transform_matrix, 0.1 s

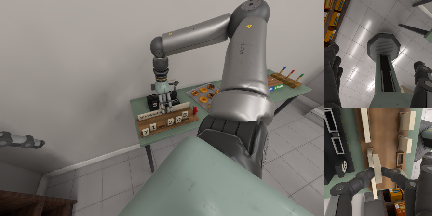R 423 -414 130, -11 7 -99, -88 46 13, 5, tips 0 -13 143, 23 84 143, 0 10 144, -23 84 143. L 393 123 350, 0 0 -100, 0 -100 0, 126, tips 0 76 145, 23 -74 147, 0 -74 147, -23 -74 147. Base. Head -48 46. Camera 107 -61 579, 46 -51 -72, -74 -67 0
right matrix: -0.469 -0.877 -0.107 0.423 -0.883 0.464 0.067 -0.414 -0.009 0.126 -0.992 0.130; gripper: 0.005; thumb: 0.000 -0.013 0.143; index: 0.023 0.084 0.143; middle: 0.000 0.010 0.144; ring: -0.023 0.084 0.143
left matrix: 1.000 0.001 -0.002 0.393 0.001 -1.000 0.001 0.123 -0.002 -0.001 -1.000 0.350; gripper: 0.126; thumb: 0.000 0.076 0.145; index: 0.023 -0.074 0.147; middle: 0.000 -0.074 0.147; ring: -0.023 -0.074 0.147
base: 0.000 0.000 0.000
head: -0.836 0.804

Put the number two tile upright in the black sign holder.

right matrix: -0.468 -0.877 -0.107 0.459 -0.883 0.464 0.067 -0.455 -0.010 0.126 -0.992 0.122; gripper: 0.000; thumb: 0.000 0.012 0.130; index: 0.023 0.089 0.139; middle: 0.000 -0.025 0.121; ring: -0.023 0.089 0.139
left matrix: 1.000 0.001 -0.001 0.392 0.001 -1.000 0.000 0.123 -0.001 0.000 -1.000 0.350
head: -0.834 0.804
